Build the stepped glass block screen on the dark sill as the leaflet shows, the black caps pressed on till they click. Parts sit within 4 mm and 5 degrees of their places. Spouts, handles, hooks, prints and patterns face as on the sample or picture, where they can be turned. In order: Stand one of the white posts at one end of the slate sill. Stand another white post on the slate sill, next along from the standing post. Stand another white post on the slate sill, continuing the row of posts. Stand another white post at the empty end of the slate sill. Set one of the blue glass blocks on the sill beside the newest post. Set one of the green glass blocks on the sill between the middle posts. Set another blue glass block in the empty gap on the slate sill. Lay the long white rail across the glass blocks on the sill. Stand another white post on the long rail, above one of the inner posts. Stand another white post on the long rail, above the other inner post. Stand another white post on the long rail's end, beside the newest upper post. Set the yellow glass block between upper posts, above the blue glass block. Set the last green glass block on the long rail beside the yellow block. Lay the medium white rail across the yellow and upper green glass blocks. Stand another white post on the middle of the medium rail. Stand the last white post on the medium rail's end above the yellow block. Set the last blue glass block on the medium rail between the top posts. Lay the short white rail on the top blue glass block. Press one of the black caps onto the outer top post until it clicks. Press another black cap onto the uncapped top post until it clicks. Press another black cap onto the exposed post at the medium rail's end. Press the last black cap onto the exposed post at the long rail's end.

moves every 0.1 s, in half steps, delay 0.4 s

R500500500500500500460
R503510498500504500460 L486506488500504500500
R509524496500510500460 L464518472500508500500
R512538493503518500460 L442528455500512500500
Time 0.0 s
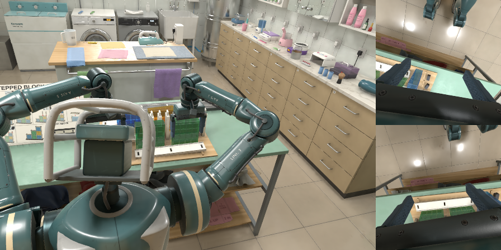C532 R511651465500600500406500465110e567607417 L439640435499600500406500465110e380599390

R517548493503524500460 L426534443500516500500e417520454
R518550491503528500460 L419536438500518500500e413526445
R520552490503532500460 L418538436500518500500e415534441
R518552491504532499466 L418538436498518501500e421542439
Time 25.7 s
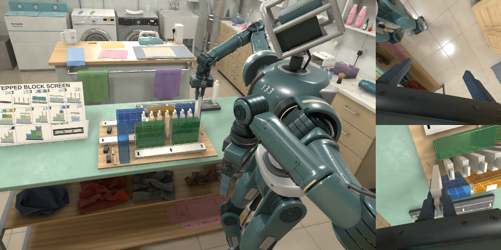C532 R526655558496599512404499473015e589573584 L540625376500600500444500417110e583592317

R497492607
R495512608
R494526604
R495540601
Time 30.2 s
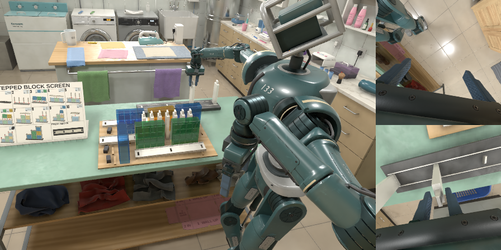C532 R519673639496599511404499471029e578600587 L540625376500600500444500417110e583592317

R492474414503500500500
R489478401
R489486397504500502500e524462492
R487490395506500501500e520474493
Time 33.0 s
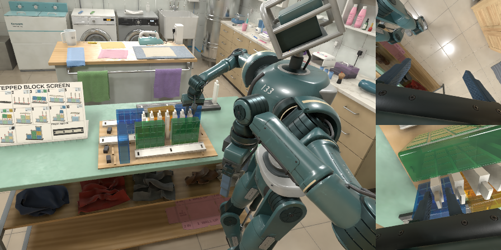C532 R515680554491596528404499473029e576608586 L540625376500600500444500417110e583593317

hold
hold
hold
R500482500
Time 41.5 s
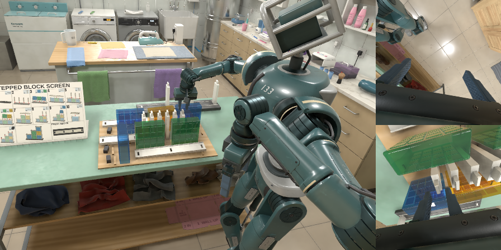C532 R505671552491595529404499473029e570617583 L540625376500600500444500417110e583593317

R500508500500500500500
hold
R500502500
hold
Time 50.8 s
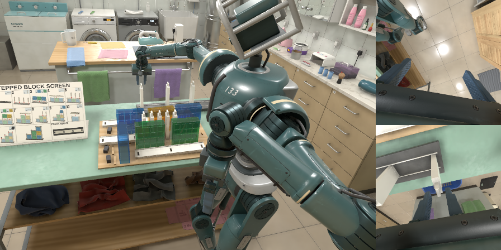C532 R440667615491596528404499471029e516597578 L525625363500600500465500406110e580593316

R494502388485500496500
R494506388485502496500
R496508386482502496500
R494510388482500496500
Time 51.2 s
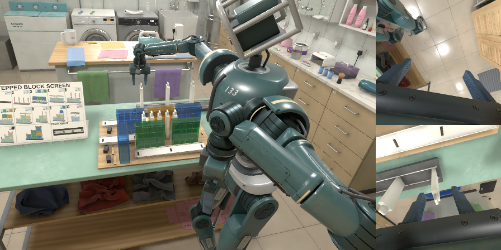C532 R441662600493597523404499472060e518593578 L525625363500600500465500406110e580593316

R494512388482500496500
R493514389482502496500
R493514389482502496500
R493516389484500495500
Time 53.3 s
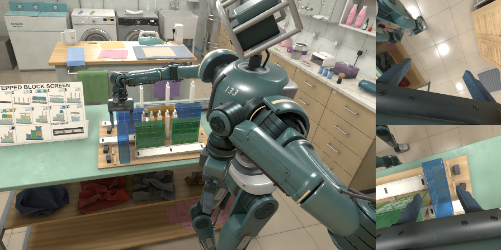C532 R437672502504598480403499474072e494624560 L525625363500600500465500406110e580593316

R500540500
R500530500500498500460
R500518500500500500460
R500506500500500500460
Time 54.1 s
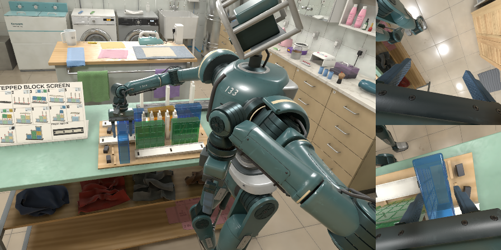C532 R437685502505598480404499474058e495628559 L525625363500600500465500406110e580593316

R500500500500500500490
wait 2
R498480501
R498454501500502500500
R496420498498510501500
R499392498498516501500
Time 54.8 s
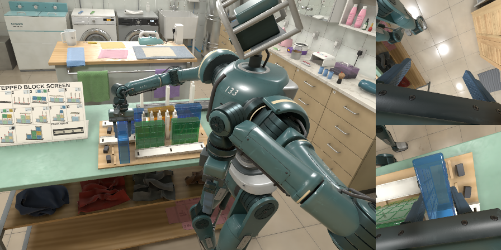C532 R437685502504598480404499474050e495628559 L525625363500600500465500406110e580593316

R501386504500520503500
R500388510500524503500
R503396528500528500500
R504402546500530500500
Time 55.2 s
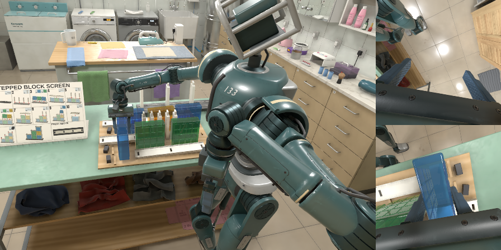C532 R436679502505598480403500475050e494625560 L525625364500600500465500406110e580593316

R509418566500530500500
R512430581500530503500
R513444592501532502500
R515454595500534500500
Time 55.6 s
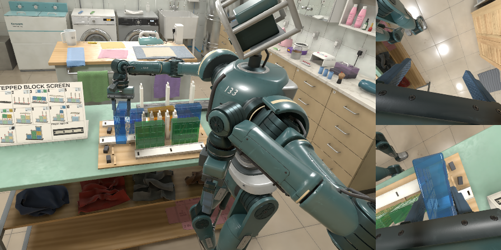C532 R437655505500598479400499495050e494618563 L525625363500600500465500406110e580593316

R515464598500536500500
R516472600501536502500
R520480602503536500500
R525488601502536499500
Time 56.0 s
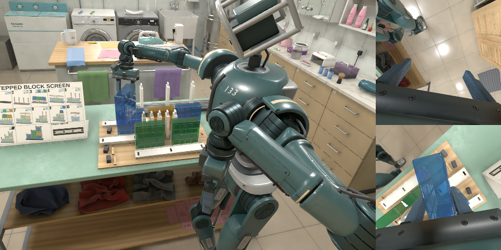C532 R438642520496598479401499515050e504607572 L525625363500600500465500406110e580593316

R529498600502536499500
R532506601503536500500
R535518596502534499500
R540528595502534499500
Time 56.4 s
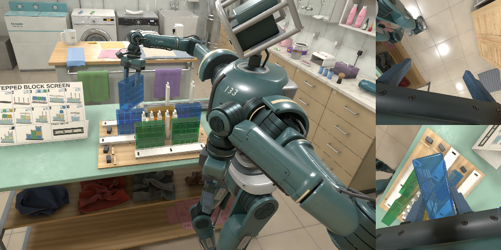C532 R442636544490598481410500545050e518592578 L525625364500600500465500406110e580593316

R540536585502534499500
R542542581502534499500
R542546578500532500500
R544550577500530500500
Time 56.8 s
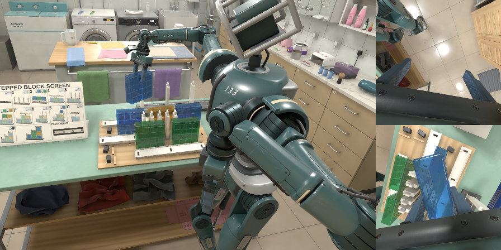C532 R448640566486598484426501567050e531579579 L525625363500600500465500406110e580593316

R542554574502528499500
R541558569502526499500
R535562561502524499500
R527562547502522499500
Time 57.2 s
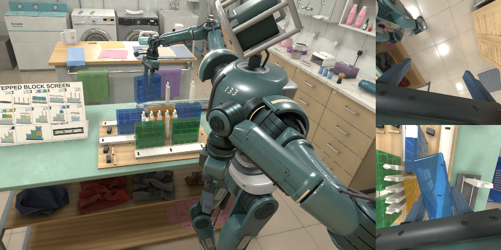C532 R456652584482598487446501584050e537574578 L525625364500600500465500406110e580593316

R516554525502516499500
R508540507500510500500
R502516496
hold
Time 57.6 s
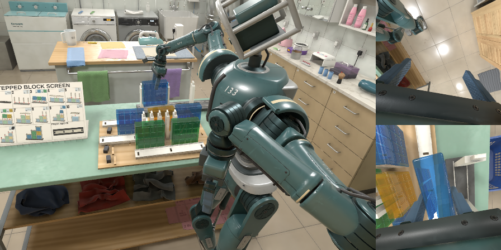C532 R463664598480598490462501592050e537577579 L525625364500600500465500406110e580593316

hold
hold
hold
hold
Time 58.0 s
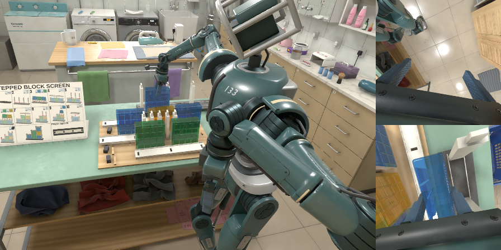C532 R466677602480598493472501596050e533580580 L525625364500600500465500406110e580593316

R502490499
R502488499
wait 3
R497504510
R494514519
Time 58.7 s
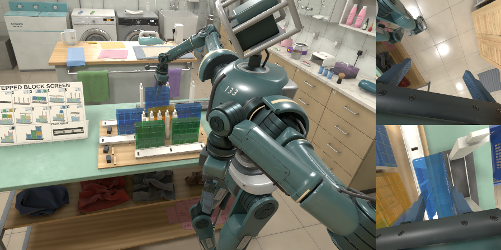C532 R466676602480598493472501596050e534580580 L525625364500600500465500406110e580593316

R492512523
R494504522
R496496518
R498494514
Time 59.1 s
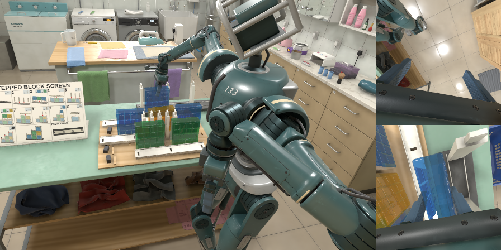C532 R465677603480598493472501596050e533581580 L525625363500600500465500406110e580593316

R498492514500500500500
R498492514
hold
hold
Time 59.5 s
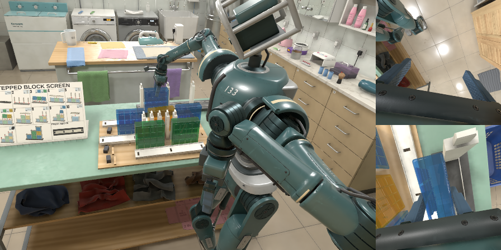C532 R463680608480598493472501596050e530585580 L525625364500600500465500406110e580593316

hold
R499490508
R495490521
R493492530
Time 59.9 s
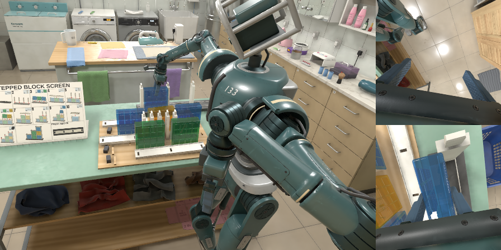C532 R463681611480598492472502596050e528587580 L525625364500600500465500406110e580593316

R494492532
R494492529
R493490525
R496492515
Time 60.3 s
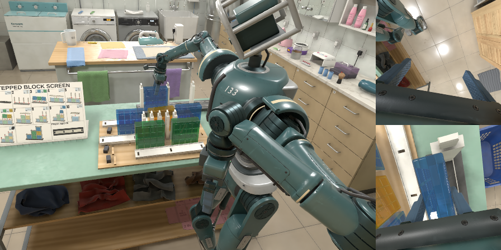C532 R462680614480598492471502596050e527588580 L525625364500600500465500406110e580593316

R499492508
R501496504
R501500502
R502504499
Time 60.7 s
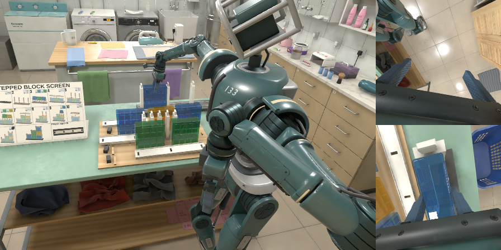C532 R460680619480598492471502596050e523593580 L525625364500600500465500406110e580593316

R503502500
hold
hold
hold
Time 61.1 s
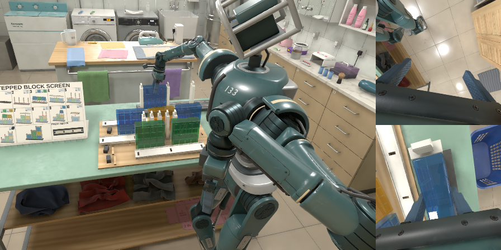C532 R459682621480598493471502596050e521594579 L525625364500600500465500406110e580593316

R502502499500500500522
hold
hold
hold
hold
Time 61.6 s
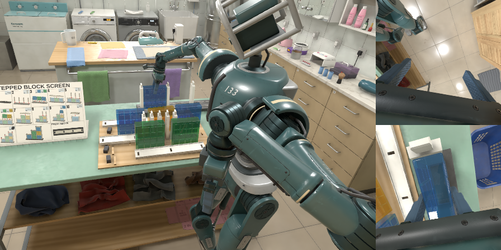C532 R460683621480598493471501596050e521595579 L525625364500600500465500406110e580593316

hold
R499496498
R499478498
R500456500
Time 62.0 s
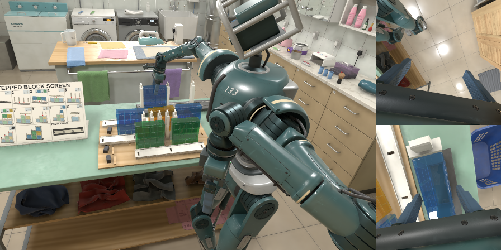C532 R460683621480598493472501596072e521595579 L525625363500600500465500406110e580593316

R500440500
R501438494
R501446487
R501456474
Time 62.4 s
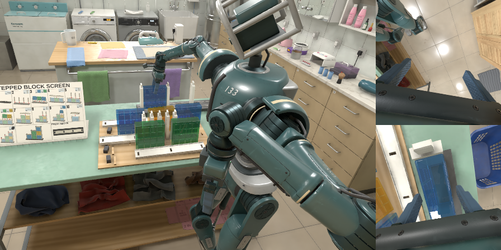C532 R460680620480598493472501596072e521594579 L525625363500600500465500406110e580593316

R502464449500500497500e539466499
R503464426e542462499
R503468406499500496500e541458495
R504476398501502494485e531458492
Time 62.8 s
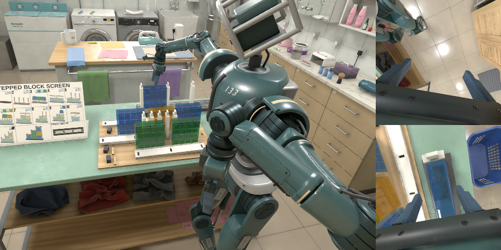C532 R460667619480598493472501596072e527588580 L525625363500600500465500406110e580593316

R504482390501500492500e523464491
R504486388501500492500e514472492
R504492388500500493500
R505496389500500493500
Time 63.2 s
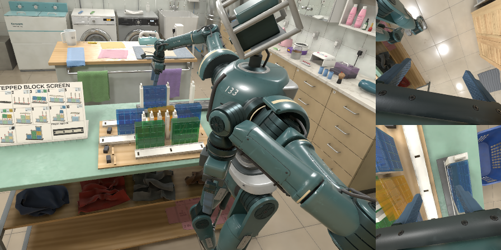C532 R461660602483598494472501596072e535580580 L525625363500600500465500406110e580593316

R504502390501500492500
R504506388501500492500
R504512390500502493500
R505518392500502493500e466532508
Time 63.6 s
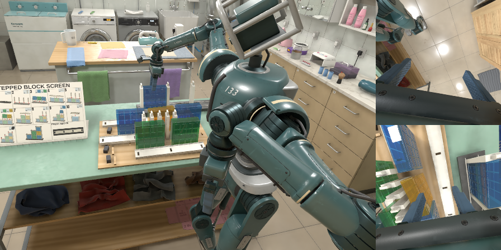C532 R463657578488599496472501596057e539573578 L525625363500600500465500406110e580593316

R505526392501500492500e455550510
R504532398502500493500e446562507
R504536400501500494500e444574504
R503534406499500496500
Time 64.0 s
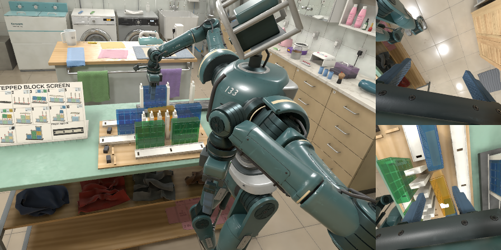C532 R465658554494600497473501596057e534572578 L525625363500600500465500406110e580593316

R501528427500502497500
R502522452500502497500
R501514474
hold
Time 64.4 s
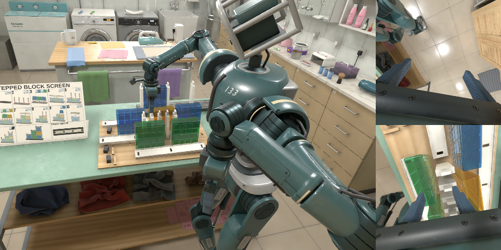C532 R466665531498600499472500596057e523586579 L525625363500600500465500406110e580593316

hold
hold
R500500500
hold
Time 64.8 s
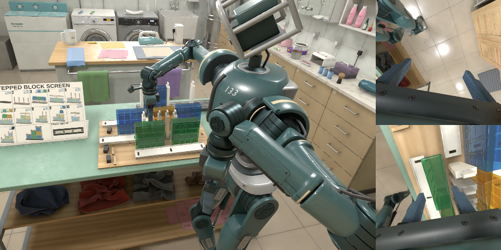C532 R466669522500600500473500596057e515598578 L525625363500600500465500406110e580593316

R500502500
hold
R500502500
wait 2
R501516502
R501532502
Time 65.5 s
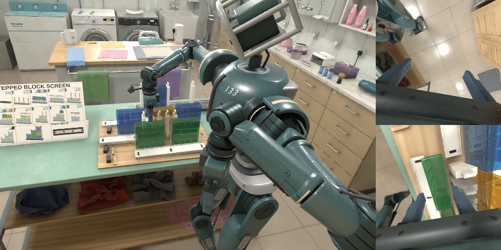C532 R466669522500600499473500596057e515598578 L525625363500600500465500406110e580593316

R501544502
R500548500
R500542500
R500528500500500500460
R500516500500500500460
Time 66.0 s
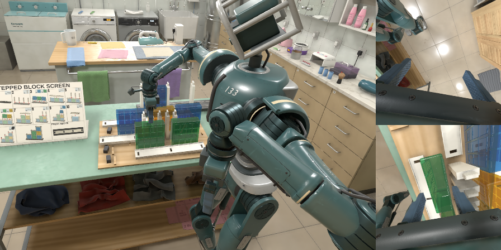C532 R466672522500600499473501596057e515599578 L525625363500600500465500406110e580593316

R500508500498500501460
R500504500498500501460
R502504499500500500490
R500504500500500500490
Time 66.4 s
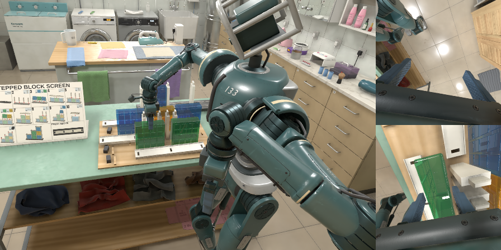C532 R466681522500600499473501596056e514603577 L525625363500600500465500406110e580593316

R500504500500500500490
hold
hold
hold
R502480499
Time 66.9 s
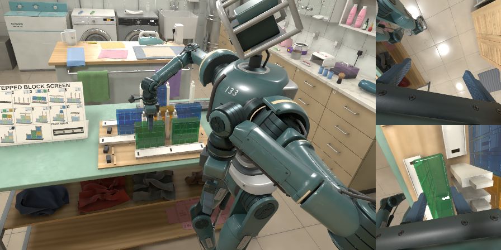C532 R466682522500600499473501596050e514603577 L525625363500600500465500406110e580593316

R502454499
R496416498
R497384500
R499376498
R500380500
R502382506
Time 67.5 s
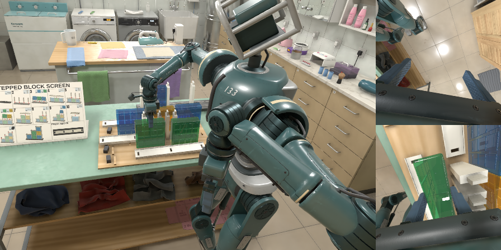C532 R467678522501600499473501596050e514601577 L525625364500600500465500406110e580593316

R506390518
R519408546
R532430574e591412502
R540452595501500502500e610414494
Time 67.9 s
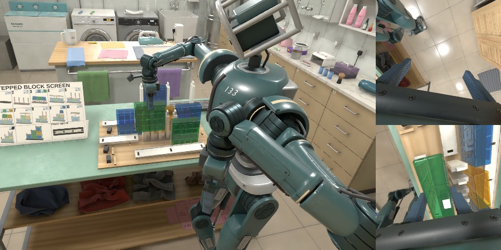C532 R467652523501600500473501596050e517594578 L525625363500600500465500406110e580593316

R542470601
R541484604
R541492604
R544500604
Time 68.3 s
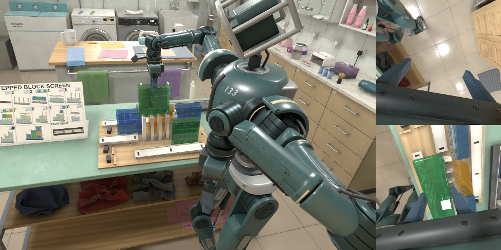C532 R470636532500600499473501596050e529581579 L525625363500600500465500406110e580593316

R545506601
R545512601
R544520597
R543530592502498499500
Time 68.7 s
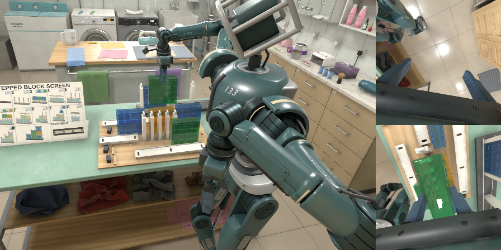C532 R480634557500600498473502596050e551570576 L525625363500600500465500406110e580593316

R544538590
R542548584
R540556578
R538566572
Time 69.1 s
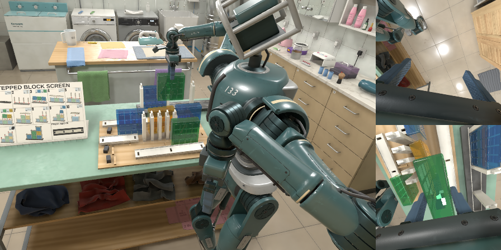C532 R488639576500600498473502596050e561568573 L525625364500600500465500406110e580593316

R535570568
R533570562
R531564556e486536515
R525548544
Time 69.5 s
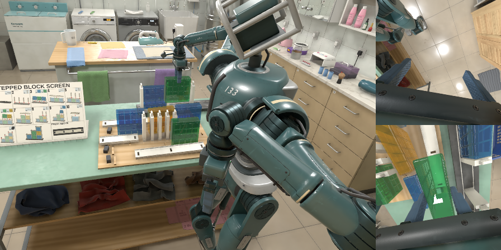C532 R497653597499600498472502596050e564571573 L525625364500600500465500406110e580593316

R518532531
R509512516
hold
hold
